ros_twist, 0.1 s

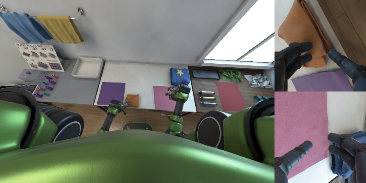R 459 -292 917, 58 9 -81, 81 0 59, 26, tips 0 -22 146, 12 21 147, -12 21 147. L 334 124 823, 44 -43 -79, -57 55 -61, 27, tips 0 22 145, 12 -21 146, -12 -21 147. Base. Head 3 66. Camera 91 3 1730, 41 2 -91, 5 -100 0

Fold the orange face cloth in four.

right_twist: {linear: {x: 0.000, y: 0.000, z: 0.000}, angular: {x: 0.00, y: 0.00, z: 0.00}}
right_gripper: {position: 0.026}
right_thumb: {thumb_x: 0.000, thumb_y: 0.000, thumb_z: 0.000}
right_index: {index_x: 0.000, index_y: 0.000, index_z: 0.000}
right_middle: {middle_x: 0.000, middle_y: 0.000, middle_z: 0.000}
left_twist: {linear: {x: -0.028, y: 0.022, z: 0.002}, angular: {x: 0.03, y: 0.04, z: 0.00}}
left_gripper: {position: 0.026}
left_thumb: {thumb_x: 0.000, thumb_y: 0.000, thumb_z: 0.000}
left_index: {index_x: 0.000, index_y: 0.000, index_z: 0.000}
left_middle: {middle_x: 0.000, middle_y: 0.000, middle_z: 0.000}
cmd_vel: {linear: {x: 0.000, y: 0.000}, angular: {z: 0.00}}
head: {pan: 0.00, tilt: 0.00}
